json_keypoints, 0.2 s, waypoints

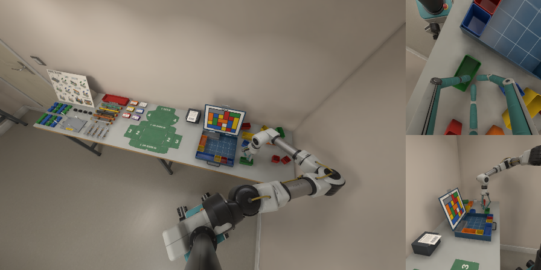R 260 -527 913, 0 0 -100, 79 -62 0, 18, tips 0 -15 200, 13 8 200, -13 8 199. Base. Head -25 60. Camera 33 -41 1984, 45 -21 -87, -43 -90 -1
{"arm": {"points": [259.6, -527.2, 1032.6, 244.7, -515.4, 912.6, 274.3, -538.7, 912.5], "thumb": [0.0, -14.8, 199.8], "index": [13.3, 7.9, 199.8], "middle": [-13.1, 8.0, 199.1]}, "base": [0.0, 0.0, 0.000], "head": [-0.441, 1.053]}

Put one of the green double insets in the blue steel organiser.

{"arm": {"points": [259.4, -526.3, 1017.2, 244.8, -515.4, 897.1, 274.6, -539.1, 897.4], "thumb": [0.0, -14.8, 199.9], "index": [13.2, 7.9, 199.9], "middle": [-13.3, 8.0, 199.1]}, "base": [0.1, 0.1, 0.000]}
